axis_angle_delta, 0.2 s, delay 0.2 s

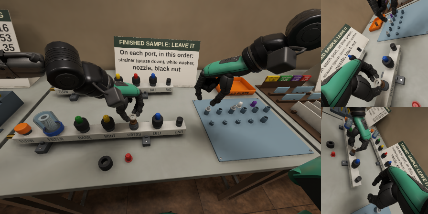R 370 -260 175, 0 0 -100, 82 57 0, 13, tips 15 27 124, 15 66 125, 6 44 74, -10 40 66, -22 39 60. L 430 -43 110, -1 -1 -100, -54 84 0, 19, tips 16 -28 124, 23 -63 126, 6 -61 126, -10 -40 60, -21 -40 54. Base. Head -19 36. Camera 150 -29 407, 67 -26 -69, -32 -95 5

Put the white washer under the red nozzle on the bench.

right position: 0.0 0.0 0.0; gripper: 1.3; thumb: 0.0 0.0 0.0; index: 0.0 0.0 0.0; middle: -0.1 0.0 0.0; ring: 0.0 0.0 -0.1; little: 0.0 0.0 0.0
left position: 0.0 0.0 0.5; gripper: 0.4; thumb: 0.0 -0.5 -0.1; index: 0.0 0.2 0.0; middle: 0.0 0.3 -0.1; ring: 0.0 -0.1 0.0; little: 0.0 0.0 0.0
base: 0.0 0.0 0.0
